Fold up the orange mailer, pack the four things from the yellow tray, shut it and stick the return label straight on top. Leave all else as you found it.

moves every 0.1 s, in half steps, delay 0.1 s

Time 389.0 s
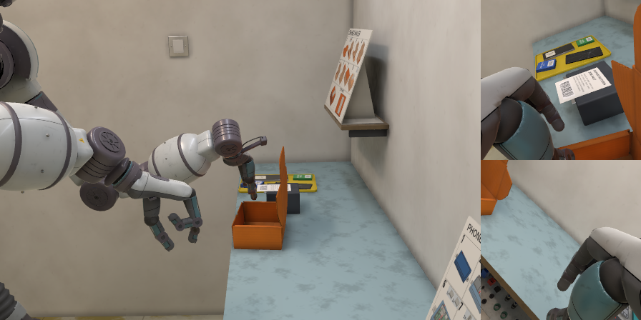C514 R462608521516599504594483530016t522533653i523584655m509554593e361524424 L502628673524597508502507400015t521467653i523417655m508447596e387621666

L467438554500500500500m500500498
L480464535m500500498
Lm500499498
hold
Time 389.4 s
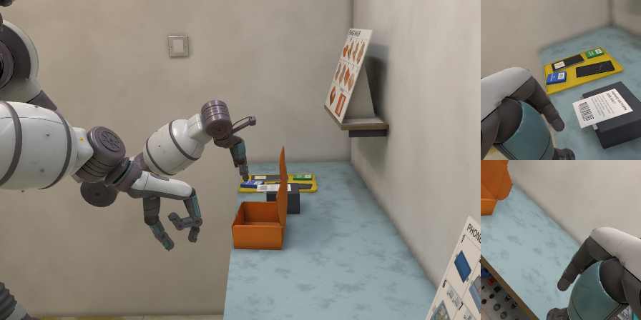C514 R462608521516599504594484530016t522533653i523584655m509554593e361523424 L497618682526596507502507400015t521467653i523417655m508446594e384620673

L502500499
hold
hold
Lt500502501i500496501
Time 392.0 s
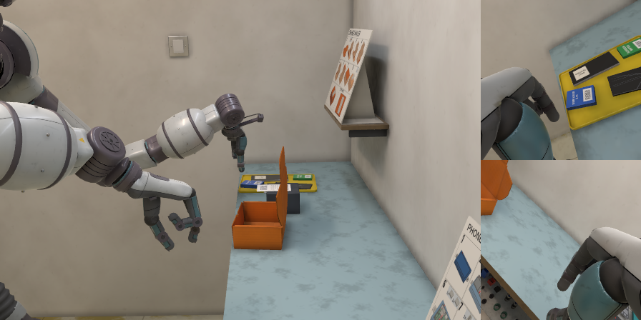C514 R462608521516599504594484530016t522533653i523584655m509554593e361523424 L493625736504600501506501400039t522484650i522403647m508445592e384611697

L497506563499498506500t500498493m500500501
Lt501493499i501505499m500500499
L500500500t500500499i500499500m500499500
Lt500500498i500499500
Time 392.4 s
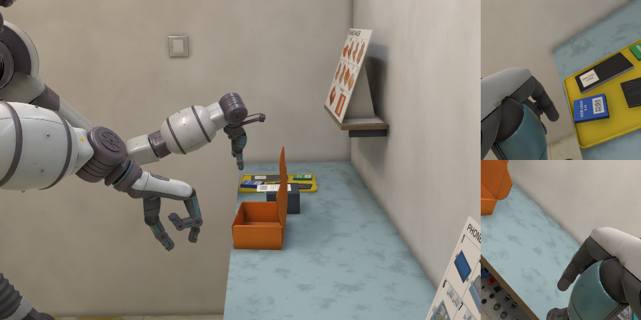C514 R462608521516599504594484530016t522533653i523584655m509554593e361524424 L492626747500600500507500400037t522482649i522404646m508446593e386607703

Lt499500495
Lt500500496
Lt500500498 B500501500
B501504499
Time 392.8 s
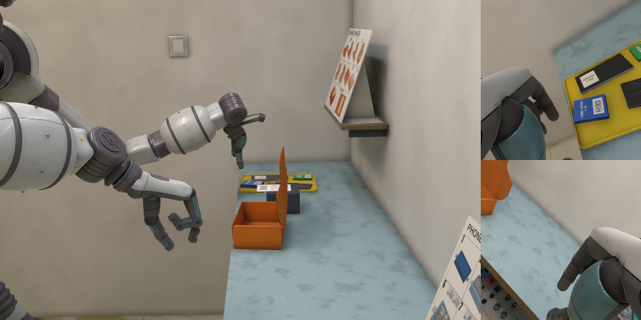C514 R462608521516599504594484530016t522533653i523584655m509554593e361524424 L492626747501600501507501400039t522483645i522401645m508445593e385607703

B503509498
B504514496
B505519495
B506523494
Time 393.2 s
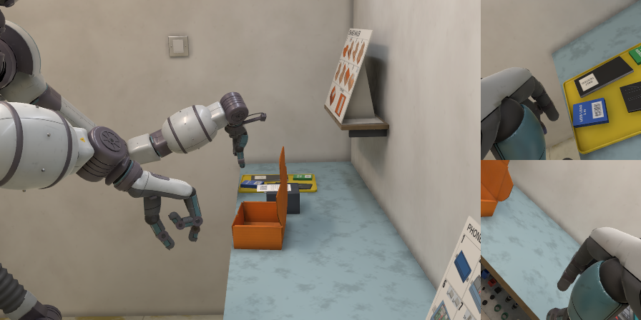C514 R462608524516599504594483530016t522533653i523584655m509554593e361524426 L494626749501600501506501400039t522482644i522401645m508445593e386607705

B508527494
B509530493
B510533492
B510535491
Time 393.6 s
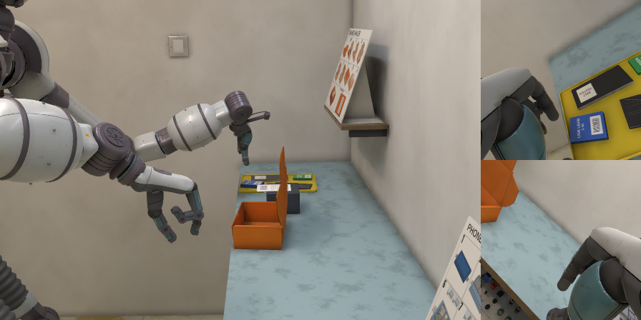C514 R462608533516599504595483528016t522533653i523584655m509554593e359524437 L498626758501600501504501400039t522482644i522401645m508445593e390607715

B511537491
B511539490
B512540490
B511540490
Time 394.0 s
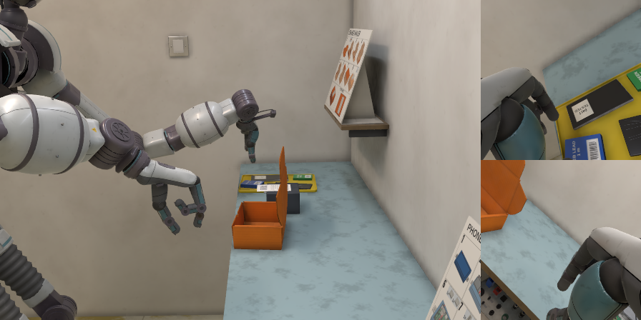C514 R463608546516599503595484525016t522533653i523584655m509554593e357524451 L505626769501600501501501400039t522482644i522401645m508445593e395607729

B511539491
B511537491
B511536491
B510533491
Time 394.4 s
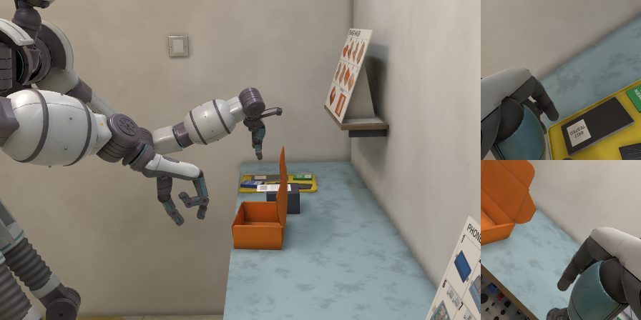C514 R464608558516599503596484523016t522533653i523584655m509554593e356524467 L512626780501600500499500400039t522482644i522401645m508445593e401607743

B509531492
B508527493
B507524494
B505519495
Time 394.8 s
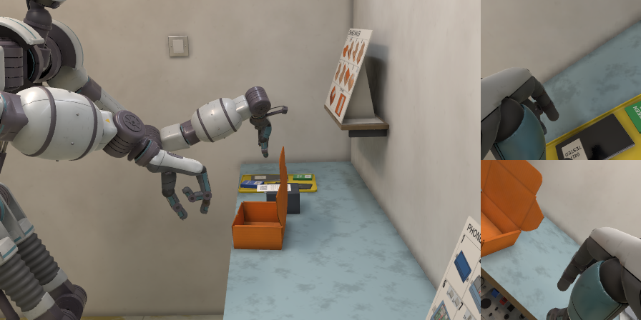C514 R465608568516599502596484521016t522533653i523584655m509554593e355524480 L518626789501600500496500400039t522482644i522401645m508445593e407607755

B504515497
B503510498
B502505499
hold
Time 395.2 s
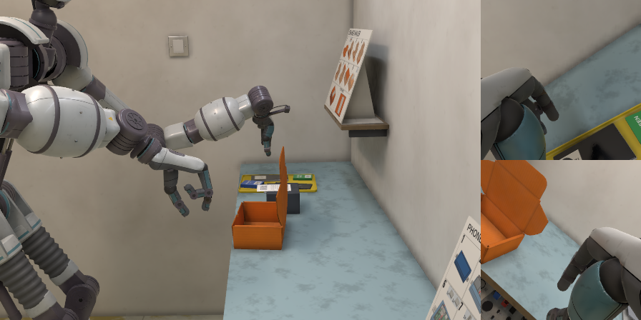C514 R466608572516599502597484520016t522533653i523584655m509554593e355524486 L521626793501600500496500400039t522482644i522401645m508445593e410607761

hold
hold
hold
hold
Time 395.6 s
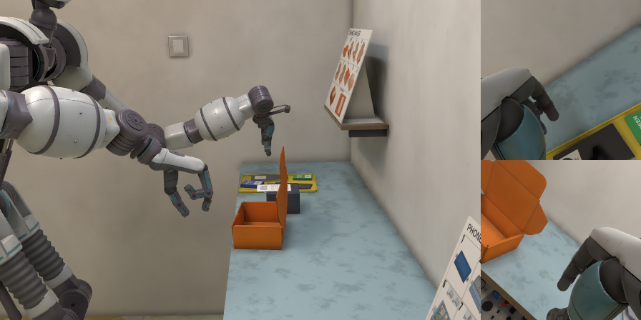C514 R466608572516599502597484520016t522533653i523584655m509554593e354524486 L521626792501600501496501400039t522482644i522401645m508445593e410607761

hold
hold
hold
L501534497
L502568496
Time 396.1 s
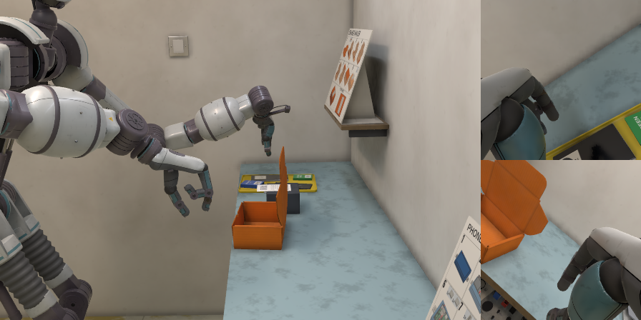C514 R466608572516599502597484520016t522533653i523584655m509554593e354524486 L521626793501600501496501400039t522482644i522401645m508445593e410607761

L502592496
L503580498
L502550499
L501518497
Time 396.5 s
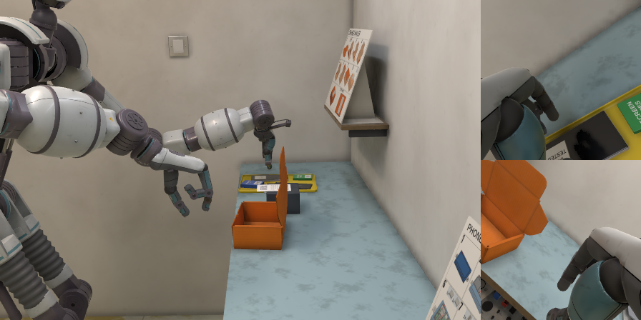C514 R466608572516599502597484520016t522533653i523584655m509554593e354524486 L521641792500600500496500400039t522482644i522401645m508445593e407611758

hold
hold
L500524500
L501546502
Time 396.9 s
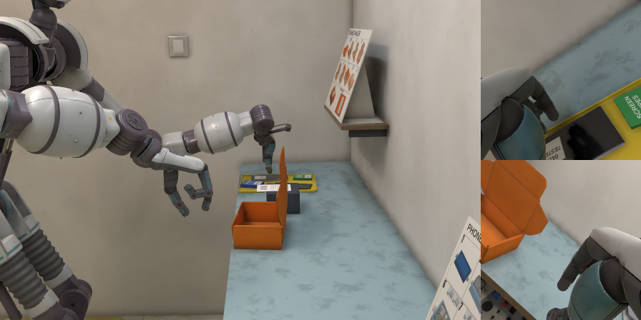C514 R466608572516599502597484520016t522533653i523584655m509554593e354524486 L521644792501600501496501400039t522482644i522401645m508445593e407611757

L500548500
L501526502
L500510500
hold
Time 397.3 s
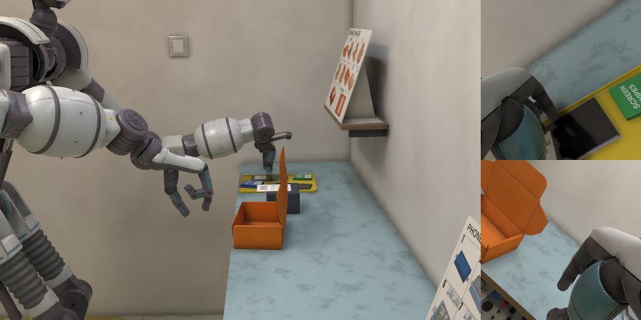C514 R466608572516599502597484520016t522533653i523584655m509554593e354524486 L522651792500600501496501400039t522482644i522402645m508445593e406613756

hold
hold
L500508500t500499497i500502497
L500510500t502495492i502505492e497498507
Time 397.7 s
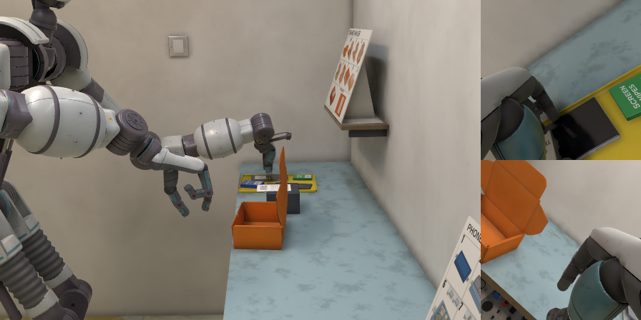C514 R466608572516599502597484520016t522533653i523584655m509554593e354524486 L522651792501600501495501400039t522482644i522402645m508445593e406613755

Lt502495492i501502498
Lt500498501i500503501
Lt498495504i500509502m500501497
Lt499491503i501514499m500501496
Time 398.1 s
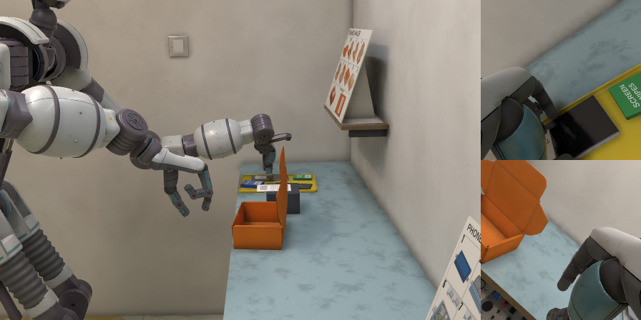C514 R466608572516599502597484520016t522533653i523584655m509554593e354524486 L522652792501600501496501400037t524480640i523401642m508445593e406612756

Lt500489500m500500496
L499506498498500501500t500489497i502514496m500500496
Lt500489497m500500496
Lm500500496
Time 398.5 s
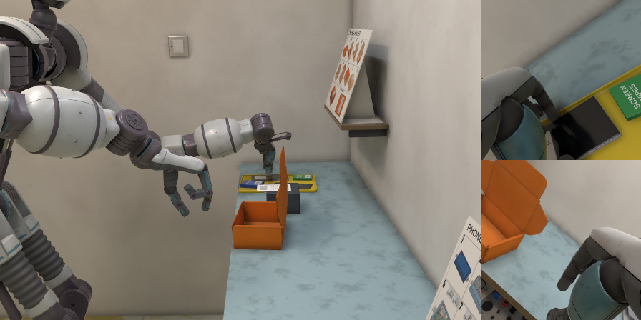C514 R466608572516599502597484520016t522533653i523584655m509554593e355524486 L522652792501600500496500400036t523480642i523402643m508446587e406612756

Li502513497m501500496
hold
L501504497m500500496
L501494497
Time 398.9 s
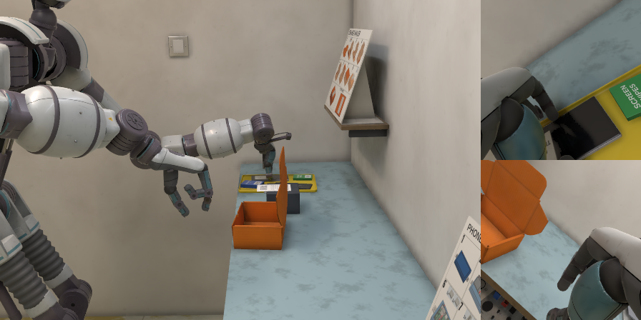C514 R466608572516599502597484520016t522533653i523584655m509554593e355524486 L522652792501600500496500400036t523480642i523403643m509446583e406612756

L501478497
L500454500m500499498
L500434500
L500426500500502500500
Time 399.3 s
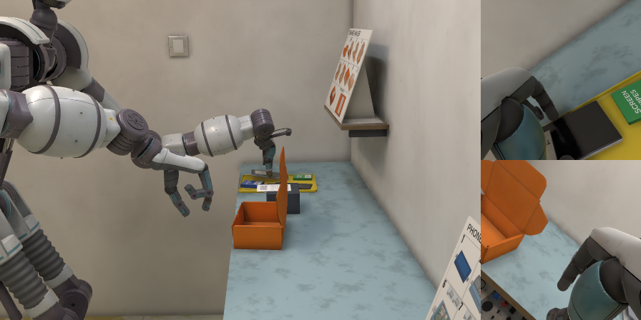C514 R466608572516599502597484520016t522533653i523584655m509554593e354524486 L522646792501600500496500400036t523480642i523403643m509445579e406612757

L499426496
L497428485500504500500
L494430470501510502500
L490442442501520502500e495502506
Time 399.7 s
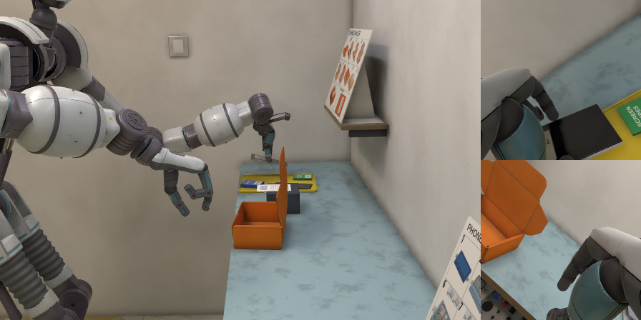C514 R466608572516599502597484520016t522533653i523584655m509554593e354524486 L521631790501600500493500400036t523480642i523403643m509445579e408609758

L485458414498528501500e483512500
L481476397498532501500e477522491
L481482394498534501500e477522487
L481488394501536502500e478522486
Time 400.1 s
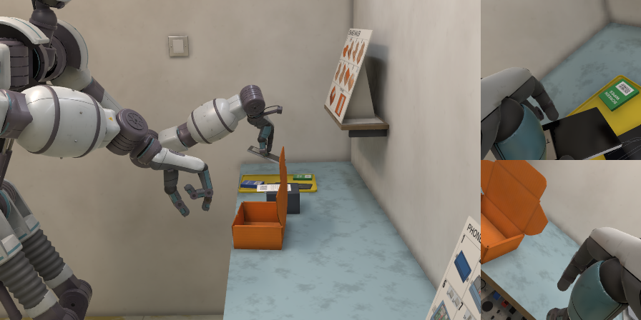C514 R466608572516599502597484520016t522533653i523584655m509554593e354524486 L518623772501600500474501404036t523481642i523403643m509445579e405612758

L481488394500536500500e483518485
L482488391498534501500e486518483
L482486391498534501500e490514482
L482486391498536501500e492512481
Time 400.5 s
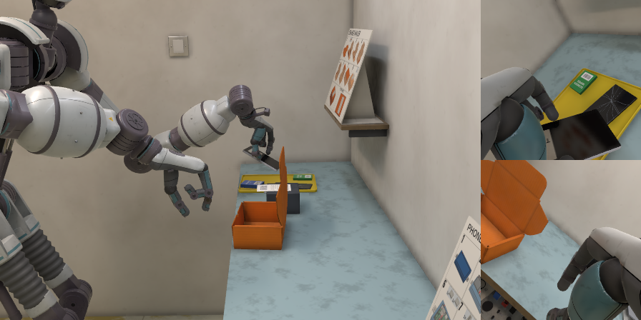C514 R466608572516599502597484520016t522533653i523584655m509554593e354524486 L514620750501600501451501413036t523481642i523403643m509445579e401616756

L480488393498536501500e494512480
L482486391498534501500e498510479
L482488391498534501500e500508478
L482488391498536501500e503508479
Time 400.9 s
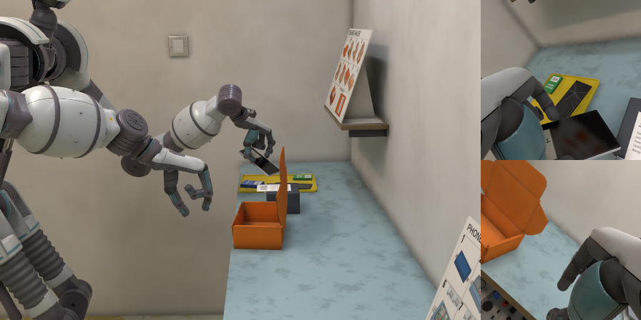C514 R466608572516599502597484520016t522533653i523584655m509554593e354524486 L510618728501600501431501428036t523481642i523403643m509445579e400618752

L482490391498538501500e503508479
L482492391498544501500e502506482
L485492392498548501500e502504484
L485496392498550501500e503502486
